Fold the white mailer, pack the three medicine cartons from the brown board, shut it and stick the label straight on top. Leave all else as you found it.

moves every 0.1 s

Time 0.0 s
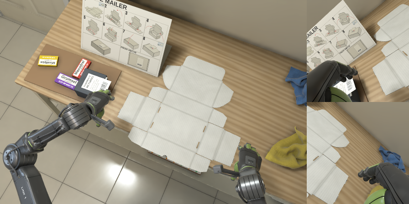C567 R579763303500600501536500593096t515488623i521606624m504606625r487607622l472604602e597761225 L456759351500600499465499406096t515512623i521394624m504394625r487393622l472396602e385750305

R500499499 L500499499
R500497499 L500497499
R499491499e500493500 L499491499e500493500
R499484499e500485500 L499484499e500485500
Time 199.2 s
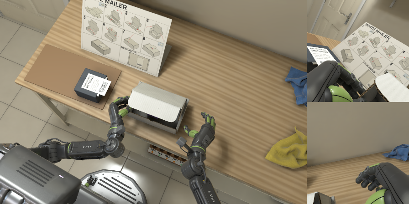C567 R543767345475568569580475554068t515505625i521589625m504588625r487589621l474587610e558739226 L477783372562532572572512432000t516462625i522446626m505448624r488451621l472450610e394797319

R496466503489490490500
R492471506489489490500
R487476511489489490500e506490524
R479480517489489490500e505495537
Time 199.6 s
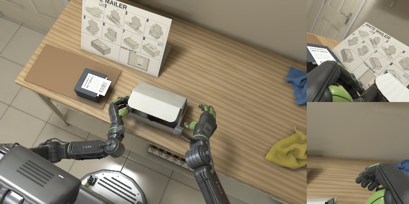C567 R540755347477582552567475570068t515505625i521589625m504588625r487589621l474587610e561734234 L477783372562532572572512432000t516462625i522446626m505448624r488451621l472450610e394797319

R472483521489489490500e503499545
R469490521489489490500
R469495519489490490500 L499499500501500500500i498510496m500500501
R468498517490490490500
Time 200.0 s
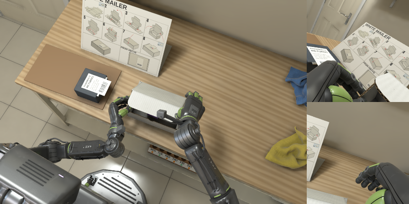C567 R528751356483593534551479584068t515505625i521589625m504588625r487589621l474587610e561733254 L477783372562532572572512432000t516462625i522446626m505448625r488451621l472450610e394797319

R467500516490490491500
R465503516489490491500
R463505516489489490500e485490546
R462506516490489490500e483490543
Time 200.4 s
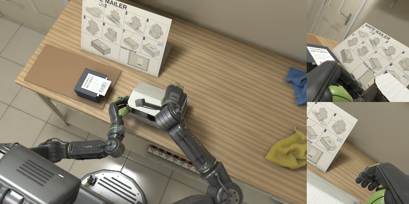C567 R513753362493598516534488593068t515505625i521589625m504588625r487589621l474587610e555730274 L477783372562531572572512432000t516462625i520446626m505448625r488451621l472450610e394797319

R465510514491491491500e481493539 L498499499
R479518509493496494500
R494524505494500498500
R501526503493502501500
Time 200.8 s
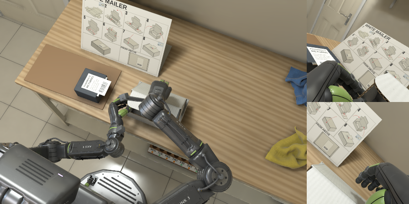C567 R504761367501600503526497597069t515505625i521589625m504588625r487589621l474587610e549730286 L477783372562531572572512432000t515462625i520446626m505448625r488451621l472450610e394797318

R502522502493502502500
R501513501
R500504500499501500500 L499499500500500500500
R499500499
